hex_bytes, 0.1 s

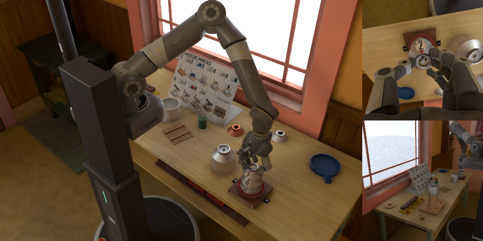R 247 1049 947, -3 100 3, -57 -4 82, 37, tips 0 -29 175, 30 23 177, 0 31 179, -30 23 177. Base. Camera 1219, -3 64 76, 100 5 0

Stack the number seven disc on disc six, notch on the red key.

7F87FB870800800800DAD800800800800800800800800800800800800800800800
